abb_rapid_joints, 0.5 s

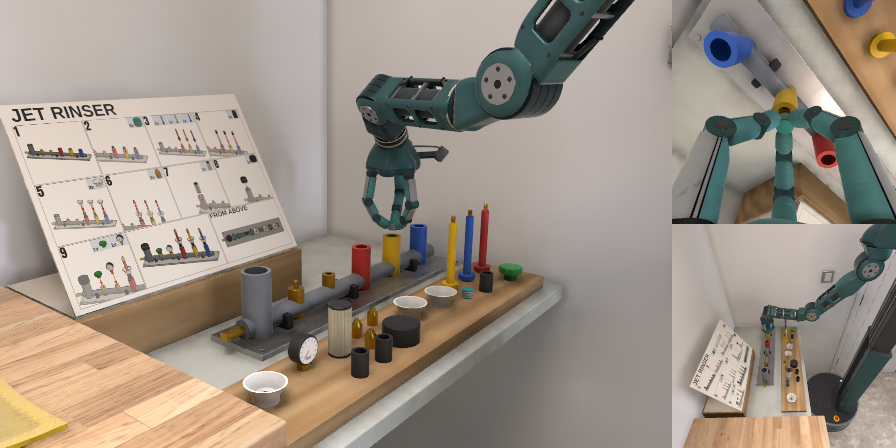R joints -10 32 58 -41 -70 -113, 602 11 96, 5 -6 -100, -63 77 -8, 12, tips 0 -13 151, 12 7 151, -13 7 151. Torso joints 811. Base. Camera -339 673 382, 84 -48 -25, -50 -87 0
MoveAbsJ [-9.7,32.2,58.2,-40.5,-70.2,-112.6], vmax, fine, tool0;
g_MoveTo 11.6;
Set_thumb [0.0,-13.0,151.0];
Set_index [12.5,7.2,151.1];
Set_middle [-12.8,7.4,151.2];
Set_torso [811.0];
Set_base [0.0,0.0,0.0];

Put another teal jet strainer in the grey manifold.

MoveAbsJ [-9.8,33.1,55.0,-41.1,-68.6,-110.9], vmax, fine, tool0;
g_MoveTo 9.0;
Set_thumb [0.0,6.4,139.5];
Set_index [-12.9,-7.2,132.7];
Set_middle [14.1,-8.5,131.3];
Set_base [0.1,0.0,0.0];
